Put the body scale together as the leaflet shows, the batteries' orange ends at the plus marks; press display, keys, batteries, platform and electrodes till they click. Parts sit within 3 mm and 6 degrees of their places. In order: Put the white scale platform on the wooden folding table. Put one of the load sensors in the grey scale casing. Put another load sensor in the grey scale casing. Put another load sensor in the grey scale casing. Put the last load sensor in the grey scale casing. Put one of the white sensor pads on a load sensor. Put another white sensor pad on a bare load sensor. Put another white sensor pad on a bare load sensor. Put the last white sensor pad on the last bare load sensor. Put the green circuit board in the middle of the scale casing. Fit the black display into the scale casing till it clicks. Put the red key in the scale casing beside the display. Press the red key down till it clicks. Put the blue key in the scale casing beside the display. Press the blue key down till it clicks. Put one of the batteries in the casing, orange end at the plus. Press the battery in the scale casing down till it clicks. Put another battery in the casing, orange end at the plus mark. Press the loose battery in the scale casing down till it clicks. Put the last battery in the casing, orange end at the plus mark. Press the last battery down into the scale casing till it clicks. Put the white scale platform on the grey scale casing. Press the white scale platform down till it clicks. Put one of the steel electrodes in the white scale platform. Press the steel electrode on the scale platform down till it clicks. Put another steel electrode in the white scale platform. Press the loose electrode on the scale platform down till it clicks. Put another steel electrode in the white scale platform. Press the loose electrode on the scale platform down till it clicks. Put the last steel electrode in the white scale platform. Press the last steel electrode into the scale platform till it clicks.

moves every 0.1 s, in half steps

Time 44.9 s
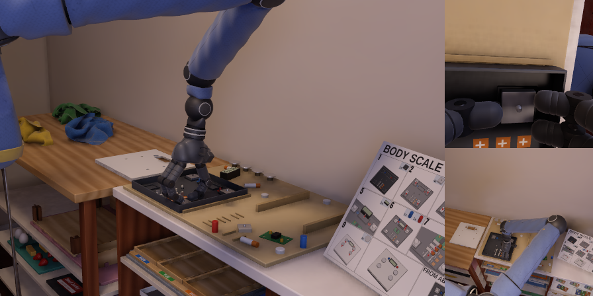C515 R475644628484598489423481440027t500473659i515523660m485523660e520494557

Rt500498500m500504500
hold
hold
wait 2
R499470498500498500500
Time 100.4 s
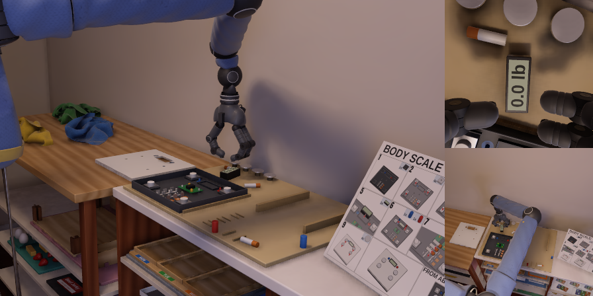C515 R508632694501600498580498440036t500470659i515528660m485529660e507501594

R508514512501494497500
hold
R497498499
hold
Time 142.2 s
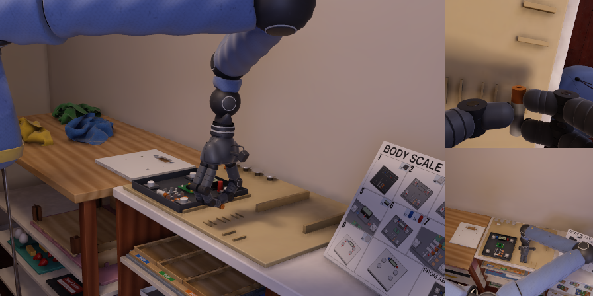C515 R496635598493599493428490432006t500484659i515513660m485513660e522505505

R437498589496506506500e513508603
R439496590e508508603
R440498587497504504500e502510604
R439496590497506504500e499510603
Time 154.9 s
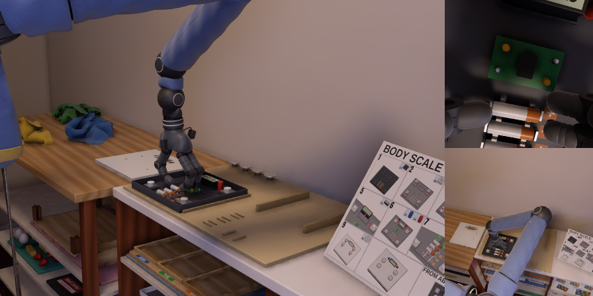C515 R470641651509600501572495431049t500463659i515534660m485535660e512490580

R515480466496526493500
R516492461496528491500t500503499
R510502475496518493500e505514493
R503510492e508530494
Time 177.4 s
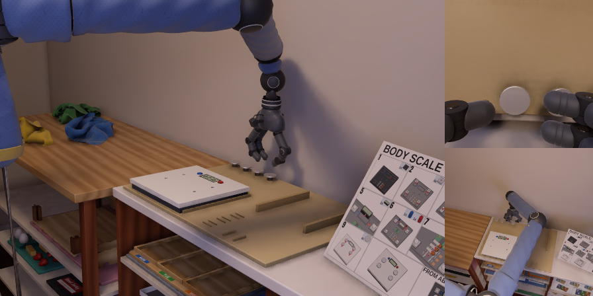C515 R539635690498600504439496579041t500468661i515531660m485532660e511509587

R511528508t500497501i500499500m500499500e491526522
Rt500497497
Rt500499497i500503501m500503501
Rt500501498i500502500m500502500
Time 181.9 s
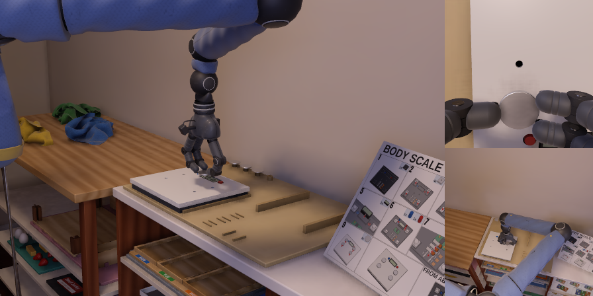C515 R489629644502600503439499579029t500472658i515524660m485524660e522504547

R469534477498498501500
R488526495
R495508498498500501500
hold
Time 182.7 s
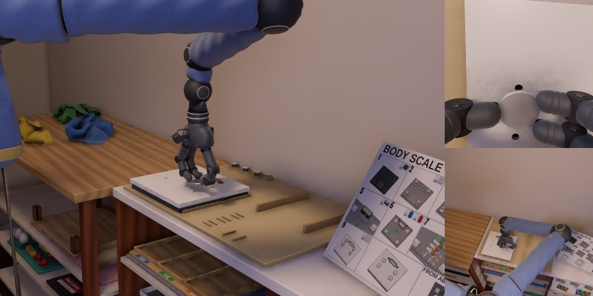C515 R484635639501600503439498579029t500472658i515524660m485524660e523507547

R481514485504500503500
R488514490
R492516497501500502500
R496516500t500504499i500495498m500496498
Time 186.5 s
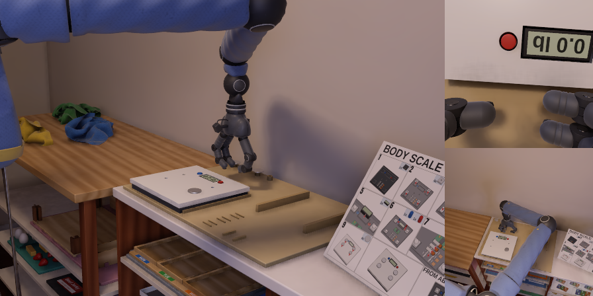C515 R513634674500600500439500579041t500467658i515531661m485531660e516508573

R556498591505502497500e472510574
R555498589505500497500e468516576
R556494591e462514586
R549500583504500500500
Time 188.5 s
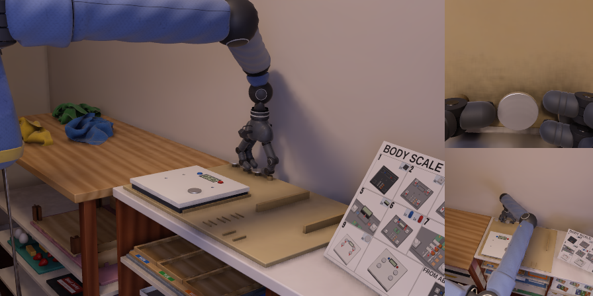C515 R531645702500600504439497579041t500467658i515531661m485531660e504518600

Rt500505500i500495499m500495499
Rt500512500i500487499m500488499
Rt500512500m500488500
Rt500497500i500488500m500488500
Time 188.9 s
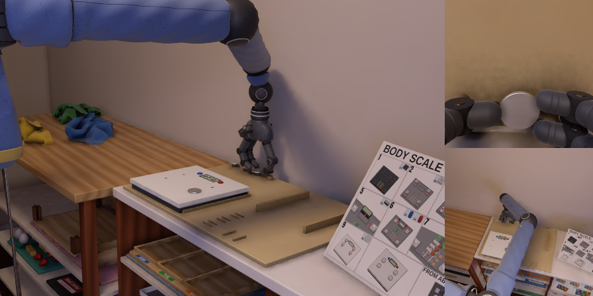C515 R531644702500600504439497579029t500473660i515524661m485525661e504518600

Rt500499498i500500498m500499498
Rt500502497i500499497m500499497
Rt500505498
Rt500507498i500497499m500497499
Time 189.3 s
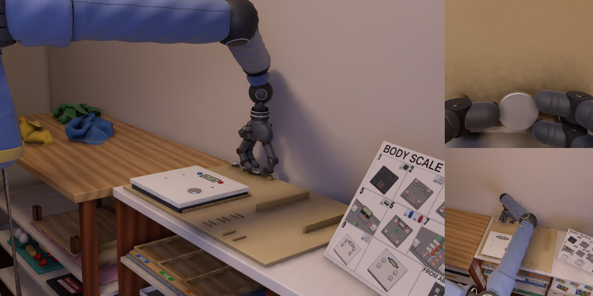C515 R531645702500600504439497579030t500471658i515524660m485524659e504518600

Rt500507498i500495499m500495499
hold
Ri500494498m500494498
hold
Rt500507498
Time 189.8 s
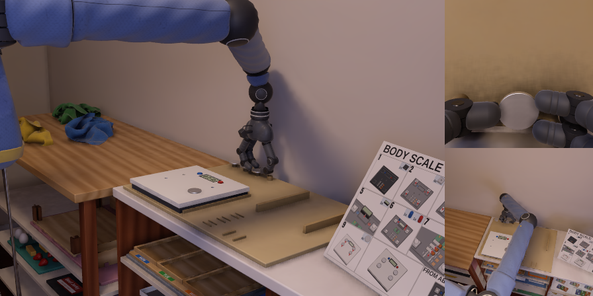C515 R531645702500600504439497579029t500472658i515524660m485524660e504518600

R498492501
R497482499
R497458499
R496430497
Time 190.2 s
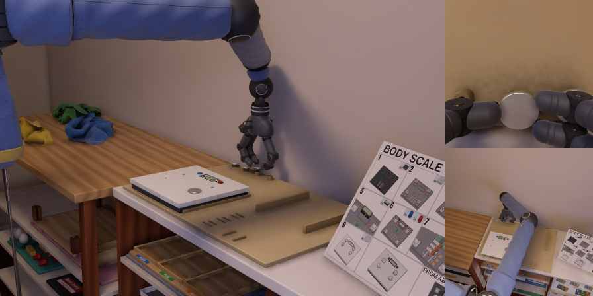C515 R531641702500600504439497579029t500472659i515524661m485524660e505516599

R482424477e515450475
R462438445
R447462419497500499500
R439486407
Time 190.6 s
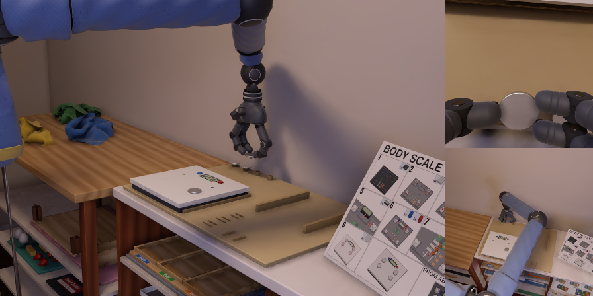C515 R525629692501600504439497579029t500472659i515524661m485524660e511506586

R436496405
R435500403498500501500e529498419
R435498403e523490424
R434498401
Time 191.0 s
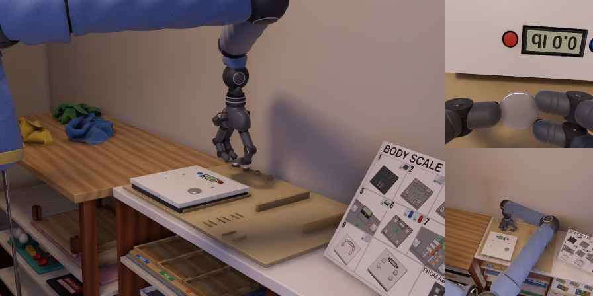C515 R510628669502600504439498579029t500472659i515524661m485524660e518504567

R436498405496500502500
R437504404
R450516424
R469530455e505518478
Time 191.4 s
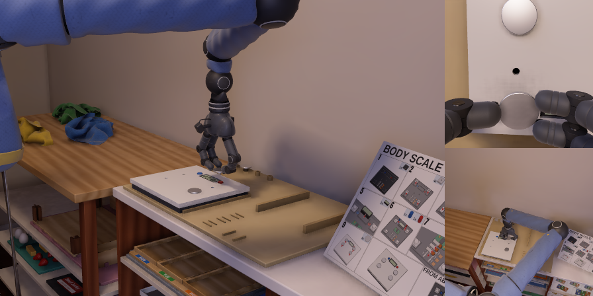C515 R499630651502600503439499579029t500472659i515524661m485524660e522505552

R485532483e502516499
Re501512502
R496502500
hold
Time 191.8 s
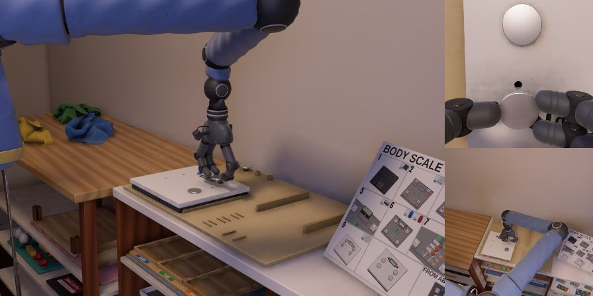C515 R498634650501600502439499579029t500472659i515524661m485524660e522507552

hold
hold
R496498502499500498500
hold
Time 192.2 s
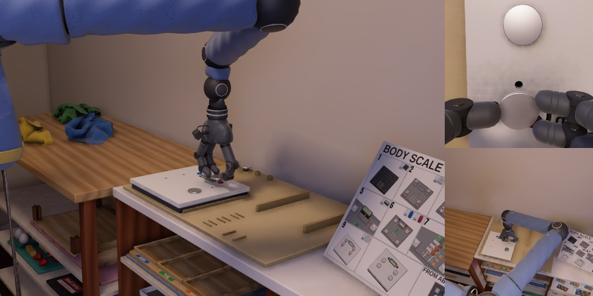C515 R498634650502600502439499579029t500472659i515524661m485524660e522506552

R496498502
hold
hold
hold
R487504491503500501500
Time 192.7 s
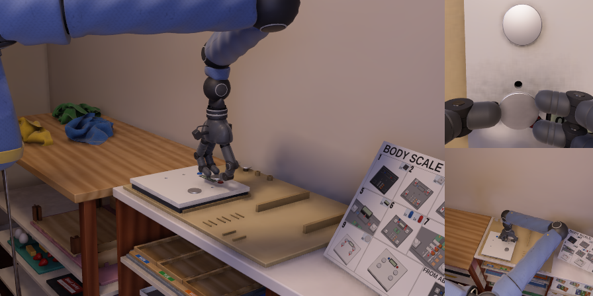C515 R498634650502600502439499579029t500472659i515524661m485524660e522506552

R479510484
R480514483503500501500
R488512490503500501500
R494514496
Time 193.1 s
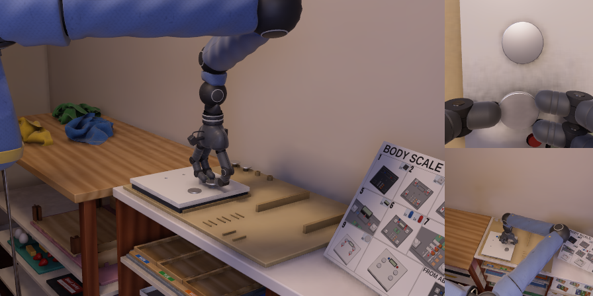C515 R495637647501600504439497579029t500472659i515524661m485524660e522509549

R496514500t500505499i500495498m500495498
R496510500t500502499i500498499m500498499
Rt500499500i500501500m500501500
Rt500498500i500503500m500503500
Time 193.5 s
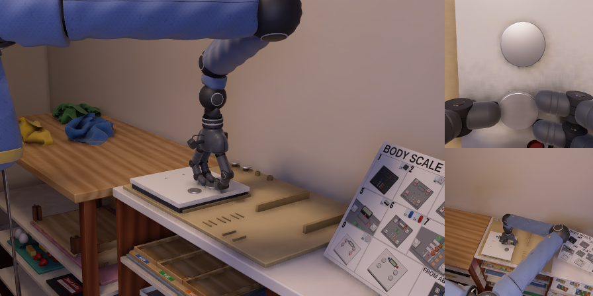C515 R494640647501600504439497579029t500472659i515524660m485525660e522511549

Rt500496500i500504500m500504500
R498496501t500497500i500505500m500504500
hold
Rt500500499
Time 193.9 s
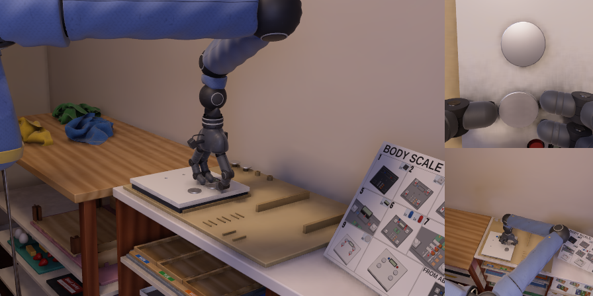C515 R495639647501600504439497579037t500469659i515529661m485529661e522511549

hold
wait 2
R505488491497500499500
R512478483493500499500
R516482479490500498500
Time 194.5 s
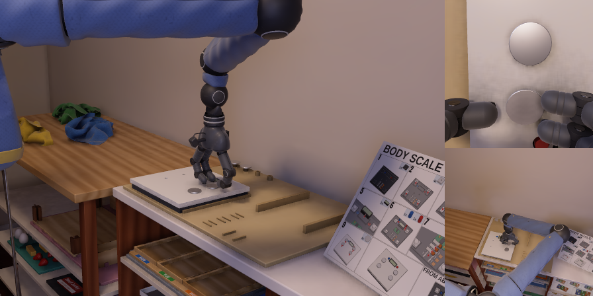C515 R496637645501600502439499579037t500469658i515529661m485529661e523509548

R516496479489500496500
R511512486492500497500
R503524496e500510509
R497528499
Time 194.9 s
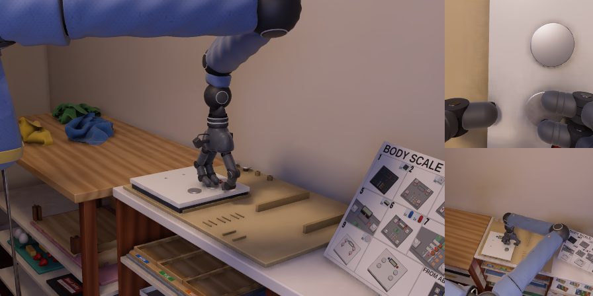C515 R499639643502600497439503579036t500469658i515528659m485528659e522509550

R499530498
R498530496m500502502
Ri500503504m500504504
Ri500504505
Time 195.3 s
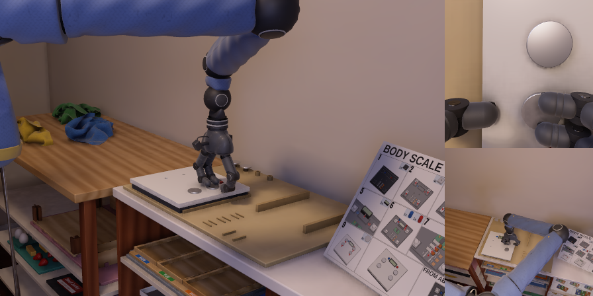C515 R498641643501600499439502579034t500469658i515526656m485526656e522510549

Ri500505506m500505506
R502518495m500506506
R502494499i500506507m500506506
R505470511t500498500i500508507m500509506
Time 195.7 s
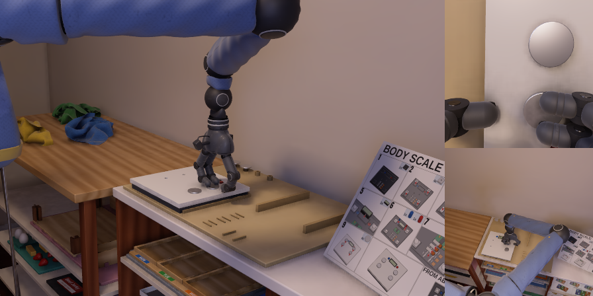C515 R499640643501600499439501579036t500469658i515528658m485527658e522510549

R513464549i500507505m500508505
R520470586500500500500i500502500m500502500e488486566
R524484604502500499500i500498497m500497497e483494579
R530492608504500498500i500497497e480504581
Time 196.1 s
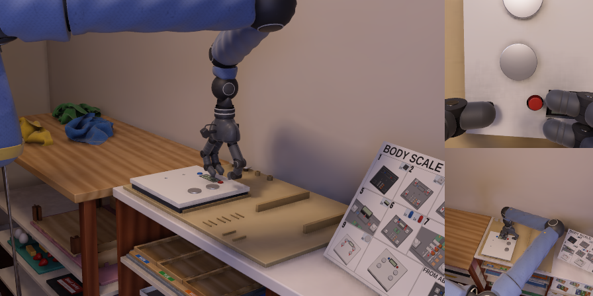C515 R503635655501600498439502579044t500467658i515534663m485534663e520506561

R530498608i500498498e474512588
R532496607504500500500i500499499e473514582
R532496607e472512583
R532498607504500500500e465514588
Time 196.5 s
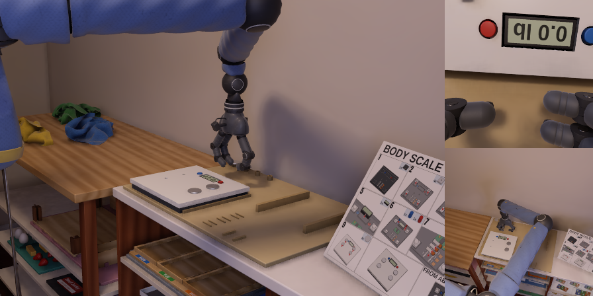C515 R511635680500600500439500579042t500467658i515531660m485532660e514509579

R529494610
R530498608504500498500
R531496605505500497500
R530500597506500499500
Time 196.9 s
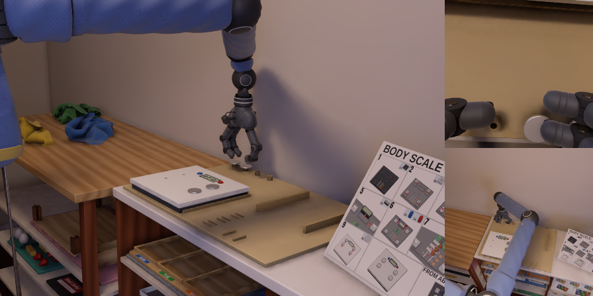C515 R518634704499600502439498579042t500467658i515531660m485532660e504511600

R519510571
R510518539
R505514515
hold
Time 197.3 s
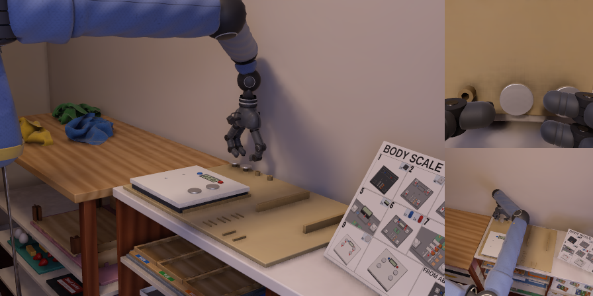C515 R522638714499600503439497579042t500467658i515531660m485532660e497516610

hold
hold
R498510501
R498520501
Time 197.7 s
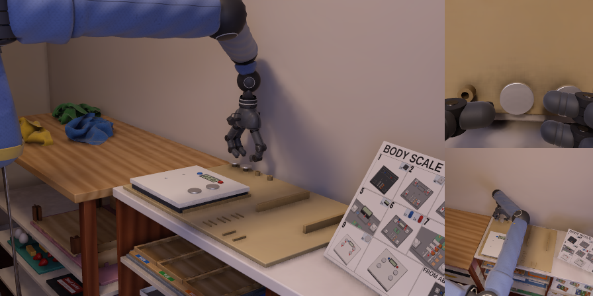C515 R522638714500600504439497579042t500467658i515531660m485532660e497516610

R497524499
R497518499
R497516499
R497514499
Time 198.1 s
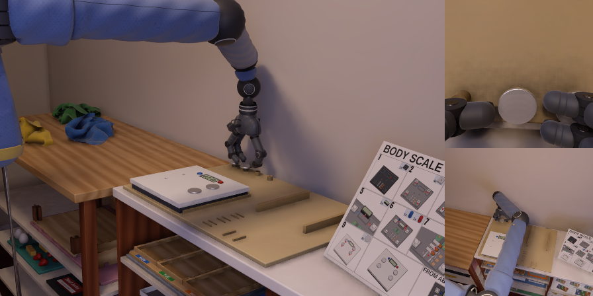C515 R522643714500600504439497579042t500467658i515531660m485532660e497519611

hold
hold
Rt500505501i500496500m500496500
R497498499t500512501i500488500m500488500
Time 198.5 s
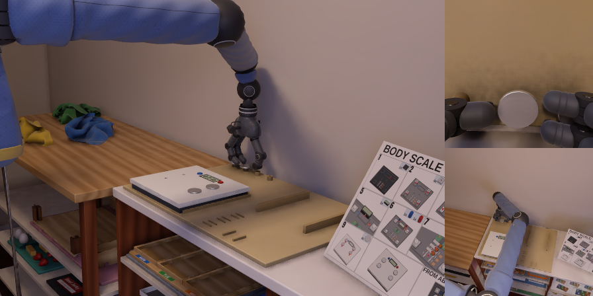C515 R522645714500600504439497579041t500467658i515531660m485531660e497520611

Rt500512500i500488500m500488500
Rt500506500i500488500m500488500
Rt500498498i500498498m500500498
Rt500501497i500497497m500498497
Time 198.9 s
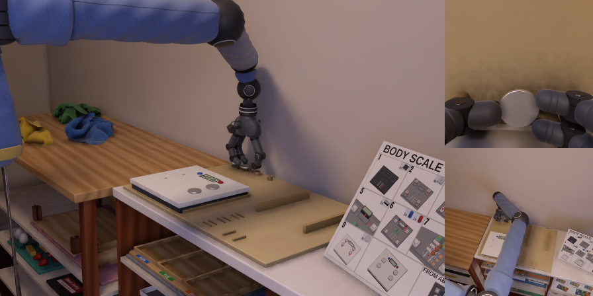C515 R522644714500600504439497579029t500472660i515524662m485523662e497520611

Rt500503496i500498496
Rt500506498i500495498m500496499
Rt500507498i500494498
Rm500495499
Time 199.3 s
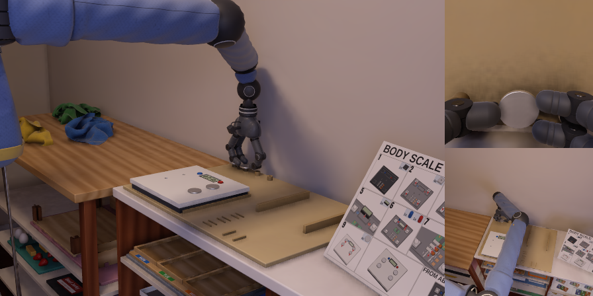C515 R522645714500600504439497579029t500472659i515524661m485524660e497520611

Ri500493497
R496496500m500494498
R496488500
R497472499e495484504
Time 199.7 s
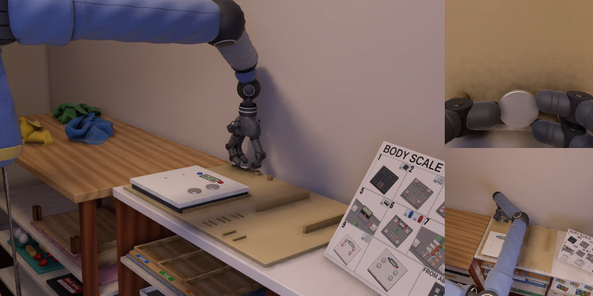C515 R522644714500600504439497579029t500472659i515524661m485523660e497520611

R495442498
R488422493
R462430472
R432452451
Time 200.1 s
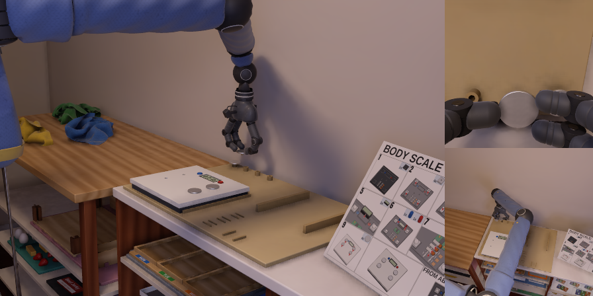C515 R517630710500600504439497579029t500472659i515524661m485523661e501510605

R413478436e534482443
R408490434497500499500e529490450
R403498434e525496455
R403504434e522506458
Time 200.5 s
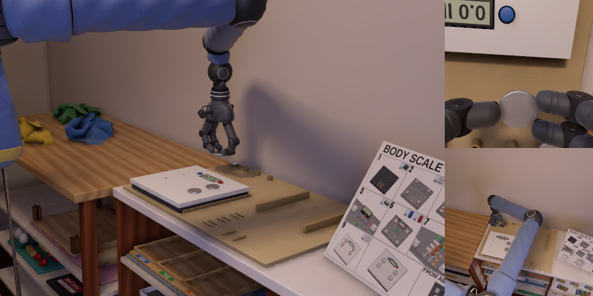C515 R498629696502600504439498579029t500472659i515524661m485523661e508507592

R405496433e519502462
R405498433e513486471
R404500431496500502500e506472484
R403498434e505478487
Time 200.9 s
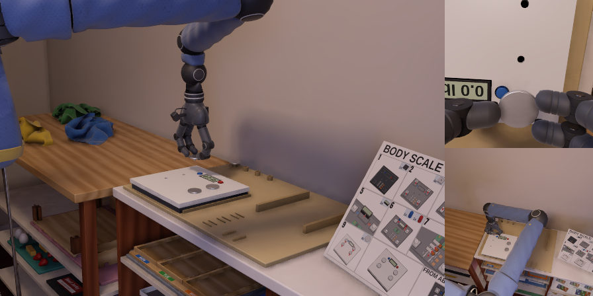C515 R478628682502600503439498579029t500472659i515524661m485523661e511503585

R405504433e504496489
R411510437498500501500
R441522457
R470532479
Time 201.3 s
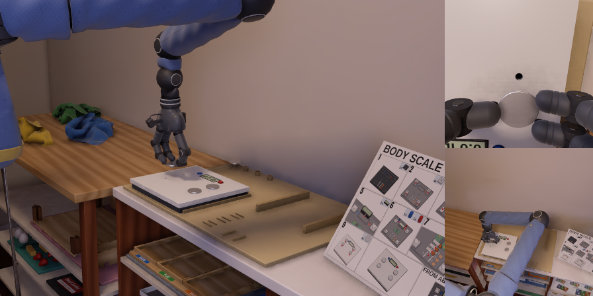C515 R464631671502600503439499579029t500472659i515524661m485523661e512503583

R488524495
hold
R496498502
hold
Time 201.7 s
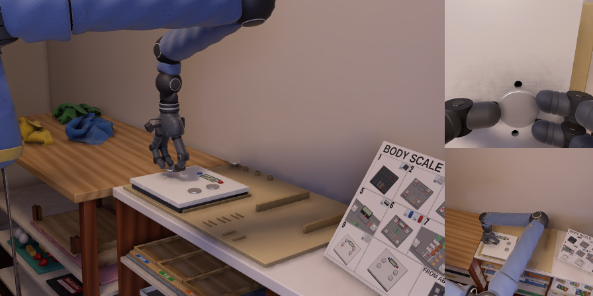C515 R462634670501600503439499579029t500472659i515524661m485523661e512506584

R495498498
R489504492
R482510486503500501500
R482514486
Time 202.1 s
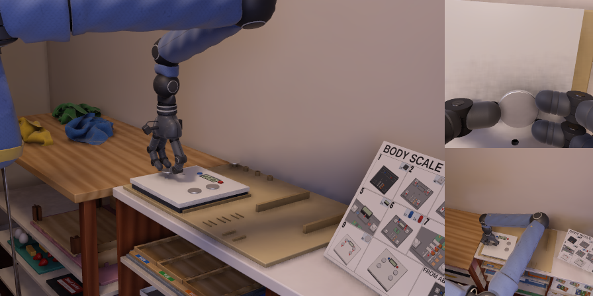C515 R460636668501600504439498579029t500472659i515524661m485523661e513507583

R487514491503500501500
R494516496
R497514499t500505498i500495498m500496498
R498508501t500502499i500498499m500499499
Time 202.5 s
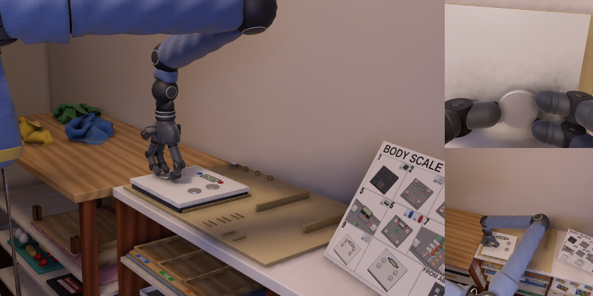C515 R460639668500600504439497579029t500472659i515524661m485523660e513510582

Rt500499500i500501500m500501500
Rt500498500i500502500m500502500
Rt500496500i500504500m500504500
Rt500497500i500505500m500506500
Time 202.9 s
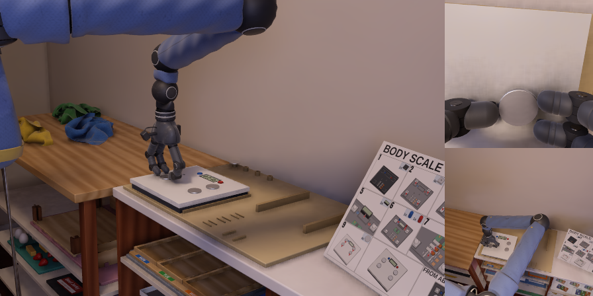C515 R460639668501600504439497579034t500469659i515527661m485526660e513510582

Rt500499500m500504500
hold
R496498500
hold
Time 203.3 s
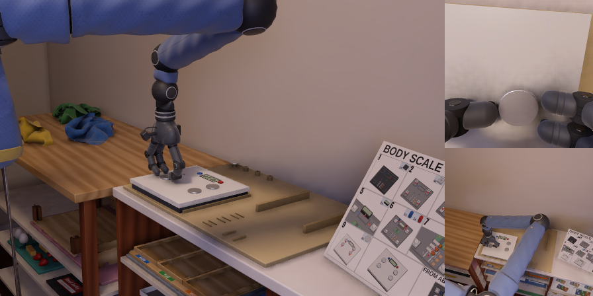C515 R459639668500600504439497579037t500469659i515530661m485529661e513510582

hold
hold
R505488491497500499500
R512480483493500499500
R515484477490500498500
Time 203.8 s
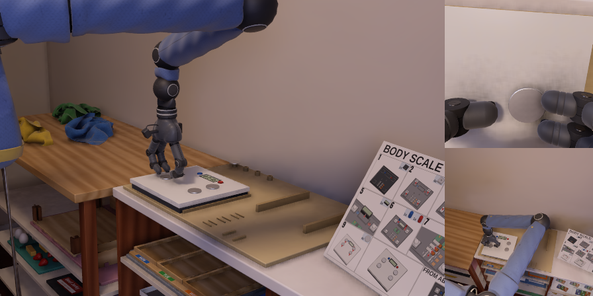C515 R461637665501600501439499579037t500469659i515530661m485529661e514509581

R515496477489500496500e499486503
R510512484492500497500e498500505
R502524495e497514508
R497530499
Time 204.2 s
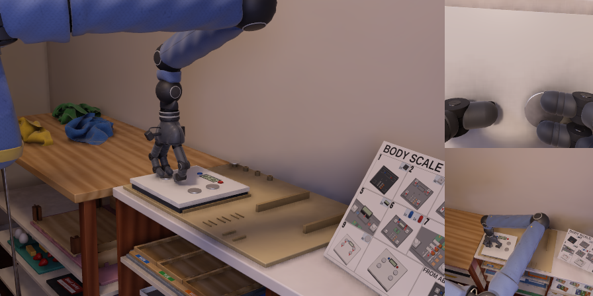C515 R463639663502600497439503579036t500469659i515528659m485528659e513508582

R497530499i500500501
R498530496i500502502
Ri500503504m500504504
Ri500504505m500505505
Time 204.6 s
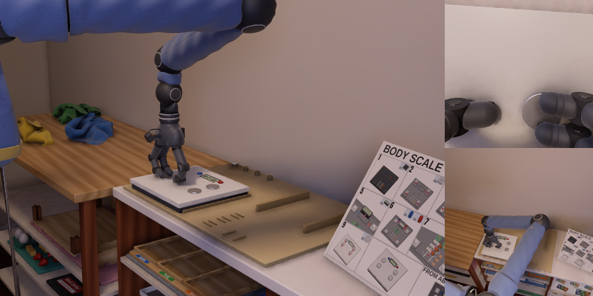C515 R463641663501600499439501579034t500469659i515527656m485526656e514509581

Ri500504506m500506506
R500518496i500505507m500506507
R503496496m500507507
R507474505t500498499i500508507m500509507
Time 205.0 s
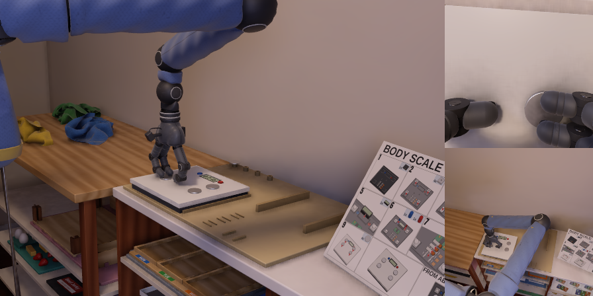C515 R463640663501600499439502579036t500469659i515529659m485528659e514509581

R527468536496500497500t500498500i500507506m500509505
R542470564499500498500i500502500m500502500e487478529
R554480578502500499500i500498497m500497497e484486535
R560490582i500497496e483498537
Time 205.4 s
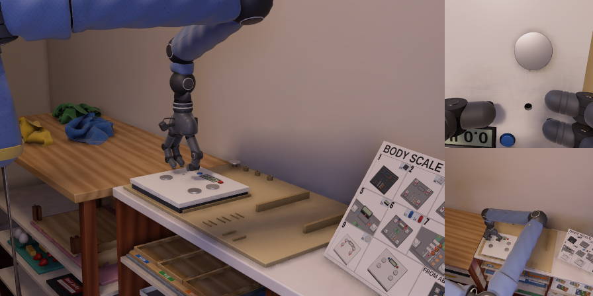C515 R474635676501600498439502579043t500467659i515532662m485533662e511505586

R563496583503500501500e484506535
R563496583504500500500i500499499m500499499e481508538
R563496583e477510545
R561496584504500498500e475508548
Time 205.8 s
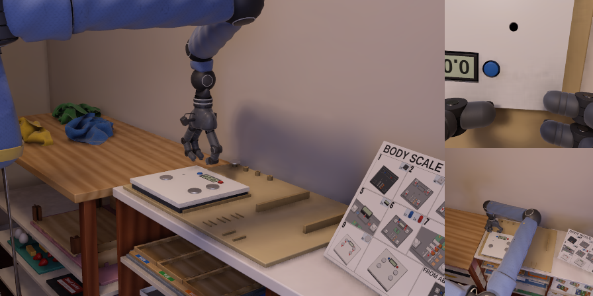C515 R486634692500600499439501579041t500467659i515531660m485531660e507506595

R559498585504500500500e470512553
R561498584
R563498583505500497500
R562498581505500497500
